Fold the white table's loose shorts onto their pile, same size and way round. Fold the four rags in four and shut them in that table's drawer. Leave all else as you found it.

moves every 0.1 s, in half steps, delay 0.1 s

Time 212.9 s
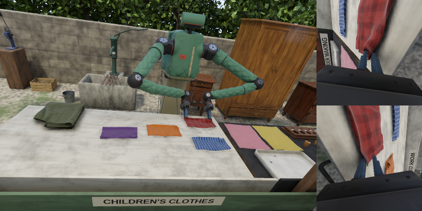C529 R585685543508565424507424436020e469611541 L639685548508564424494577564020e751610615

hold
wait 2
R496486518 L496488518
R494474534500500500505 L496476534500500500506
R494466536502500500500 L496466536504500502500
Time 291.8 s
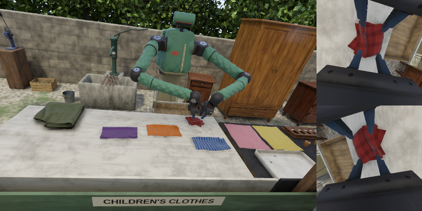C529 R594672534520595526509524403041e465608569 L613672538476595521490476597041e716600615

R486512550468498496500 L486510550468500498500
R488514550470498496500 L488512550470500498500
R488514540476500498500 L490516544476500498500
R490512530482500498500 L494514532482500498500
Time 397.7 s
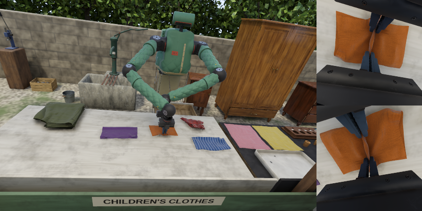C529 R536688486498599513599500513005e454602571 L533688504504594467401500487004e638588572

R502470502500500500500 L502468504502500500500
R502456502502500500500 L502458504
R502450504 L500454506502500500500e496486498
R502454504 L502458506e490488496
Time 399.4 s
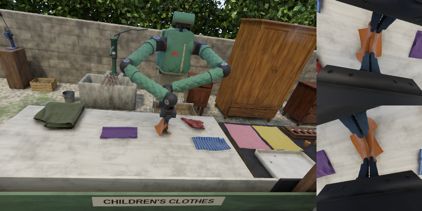C529 R535666487499599516600499509005e449592570 L534666505503596471400500490004e643575571

R500450544500530498500 L520452544502530498500
R500460550500530498500 L522462550500530498500
R502474550500532498500 L522474550500530498500
R502486548500532498500 L520486544500530498500
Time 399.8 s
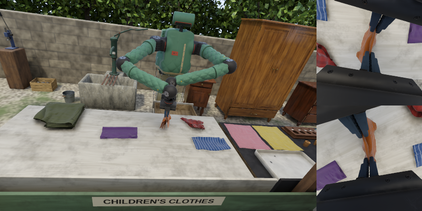C529 R535655496504599515599498486005e438590574 L538655514498595470401502514004e655566573

R500492546500530496500 L522492540500532496500e524494506
R502490544498530496500e476508516 L522492540500530496500e526492508
R502492548498532498500e476504516 L522492540500530498500e528496508
R504490548500532498500 L522492540500530498500
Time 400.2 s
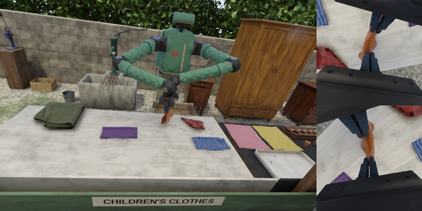C529 R535653506510599513593496464005e430590579 L542653523493595471407504536004e663563575

R502496550500532498500 L522494540500532496500
R504494548498530496500 L520494540500532496500
R502496550498532496500 L522496540500530496500
R502496550500530498500 L520496538500530498500
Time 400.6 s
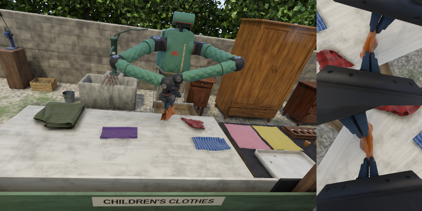C529 R536652516515598509582493444005e423592584 L546653531489595472418507557004e670561577

R502496552500532498500 L520496540500530498500
R506496552498532496500e494510510 L520496542498530496500e520494508
R504498554498530496500e478506520 L520498542498530496500e518490508
R504498558496530496500 L520500542498530496500
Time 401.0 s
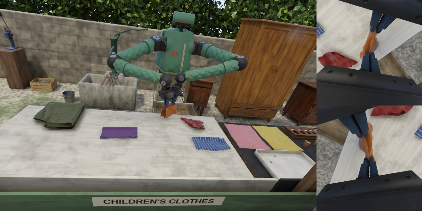C529 R537652527518598505567491426005e417593589 L550652539485595474433510574003e676559580

R506500560496532496500 L520500544498530494500
R508500560498532496500 L522500544498530494500
R508502562498530496500 L520502542498530494500
R508504564496530496500 L520504542498530494500
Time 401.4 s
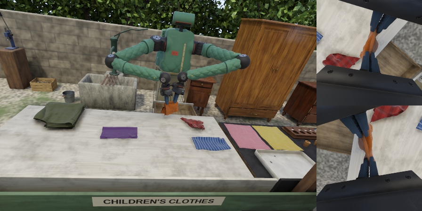C529 R538653539522598498548487413005e411595595 L554653548482595476452513587003e681557583

R508504564496532496500 L520504544498532494500
R508506562498530496500 L518506544498530496500e510490506
R508508558496528496500 L516508544496526496500e506492504
R508512558496526496500 L514512544496524494500e508506504
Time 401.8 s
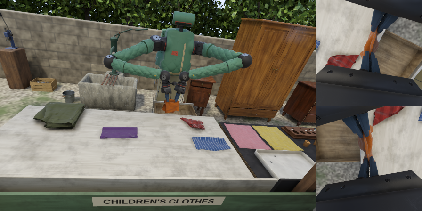C529 R540654552524597490527483405005e407598600 L557654557480595478473516595003e685555584

R508528562496520496500e492526516 L514528546494520494500e504518500
R506542560494516496500 L514542544494518494500e498526498
R504546538492512498500 L510546530494512496500e496528496
R502558522492510500500 L506558520494508498500e492540494
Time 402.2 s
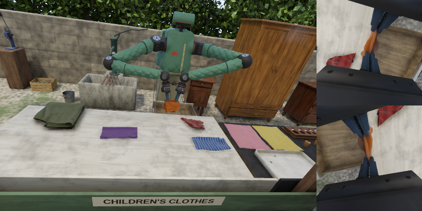C529 R541661564526595482513478403005e406603604 L559661566480595477488521597003e685559585

R500562510494504500500 L504564508492502498500
R498560504494502500500 L504562500492500498500
R498554504494500500500 L504554502494500498500
R500542504496500500500 L504542502496500498500
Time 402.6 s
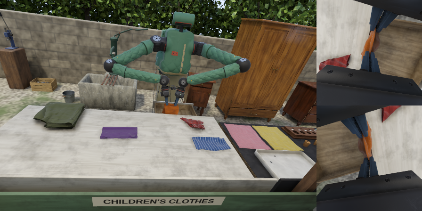C529 R542674565526594477510474404005e406611607 L560674567480594472490526596003e684569584

R498520502 L504520502
R498506504 L504506502
hold
hold
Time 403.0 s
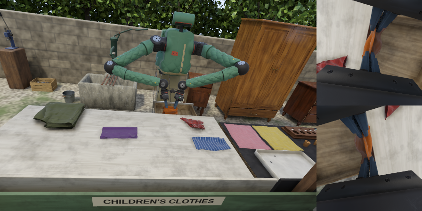C529 R542678565526594476510473404005e406612608 L560678567480594471491527596003e684571584

hold
hold
L502498500
hold
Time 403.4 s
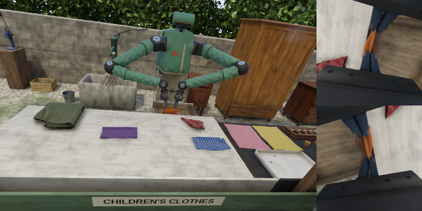C529 R542678565526594476510473404005e406612608 L560678567480594471491527596003e684571584

hold
hold
hold
hold
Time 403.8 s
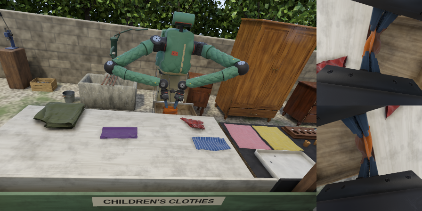C529 R542678565526594476510473404005e406612608 L560678567480594471491527596003e684571584

hold
R500508498496500502500 L504510496498498500500
R500522494 L504522494496498500500
R500534494496500500500 L504534494494500498500e486524496
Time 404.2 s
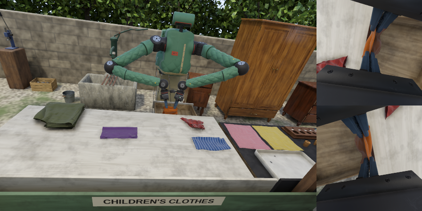C529 R542679565526593475510472405005e406613608 L560679567480594471490528596003e684572584

R498540496492500500500 L504540496492500498500e484528496
R498544502490500500500 L502544500490498498500
R498542508490500500500 L502544504490498498500
R498542516488502500500 L502542512488500498500
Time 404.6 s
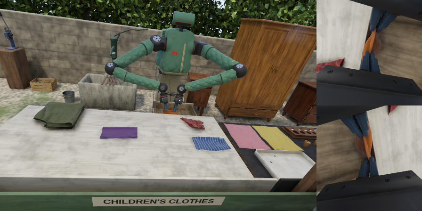C529 R542688564527592471510467406005e407616610 L560688566481592466491533594003e682579584

R498538522486502498500 L502540520486500498500
R496538528486500498500 L502538526484498498500
R496534530486500500500 L500536530486498498500e486548504
R496532532486500500500 L500532532486498498500e484540502
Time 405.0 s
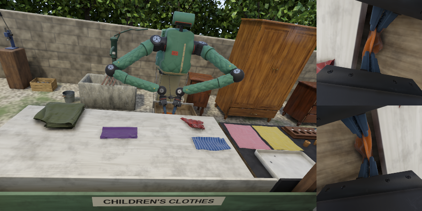C529 R541697568528588462509459409005e406622615 L559697569481589457491542590003e681589585

R496532536486500500500 L500532534486498498500e484544504
R494532538488500500500 L498532534488500498500e486548508
R494528538488500500500 L500530534490500498500e488544508
R496528538490502500500 L500530536490498498500e486544508
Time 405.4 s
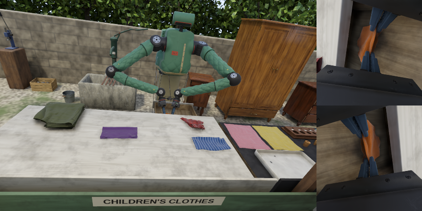C529 R541704574529584454509450414005e405628621 L559704576482584449492550586003e678599587

R496530540490502500500 L500530536490498498500e484544508
R494528540492500500500 L500526536490498498500e486540508
R494524538494500500500 L498524536e486536508
R496518532 L500518532496498500500e488526506
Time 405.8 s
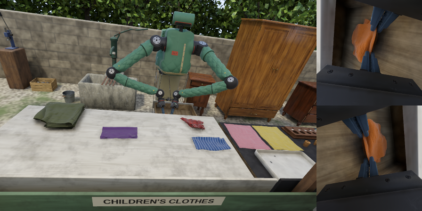C529 R540711583529580448508444418005e404634629 L558711585483581443492556582003e675610589

R496512526498500502500 L500514524e492518504
R498506514 L502506512498500500500e498508502
hold
hold
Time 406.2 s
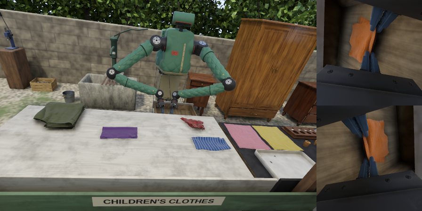C529 R540713587529580447508443418005e404635630 L557713589483580442492557582003e674612590

hold
R498496502500500500517 L502498500500498498519
hold
L502496500
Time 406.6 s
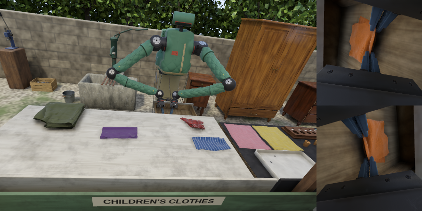C529 R539713587529580447508443418021e404635631 L558713589484580443492557582012e674612590

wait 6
L502498502
hold
L502500502
hold
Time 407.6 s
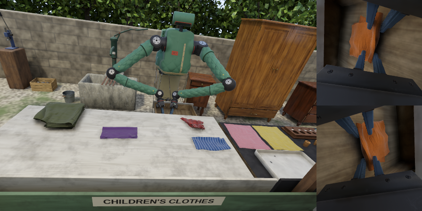C529 R539713587529580447508443418022e404635631 L558713589484580442492557582022e674612590

hold
hold
R492478518498500500503 L506478520500500502503
R484458532500500500507e480476504 L510458534500500502506
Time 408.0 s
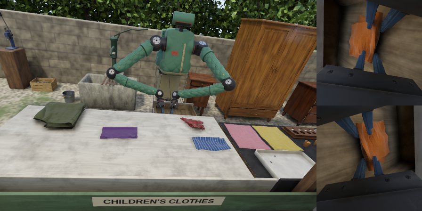C529 R538712588529580447508443419022e402634632 L558712590484580443492557582024e675612590

R488436530506500502500e480466492 L512436530506500500500
R498420516514500502504e488460476 L512420516512500500504
R506410500520500502500e496454460 L512410500518500502500
R514404488524500502503 L512406490524500502503
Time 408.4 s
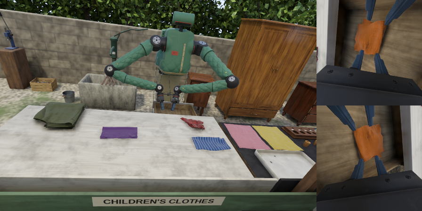C529 R537696592528584454509450414033e399626628 L561696594483584449491550586032e681601589

R518406484524502502500 L512406484524502502500e532402490
R520414482522506502500 L514414480522504502503e532396492
R524422478516510498500 L522422472516510498500e534396498
R530426470510516496505 L530424462512516496500
